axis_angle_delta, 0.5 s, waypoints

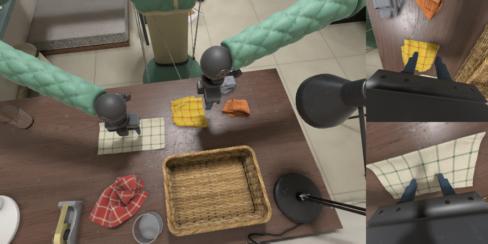R 721 -180 45, 0 0 -100, 1 100 0, 54. L 659 130 132, 0 0 -100, 100 0 0, 43. Base. Camera 997 16 740, -40 2 -92, 9 100 -1

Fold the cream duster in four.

right position: -0.1 0.0 -3.2; rotation: -0.51 -0.83 -0.22 0.1
left position: 0.0 0.0 0.0
base: 0.0 0.0 0.0
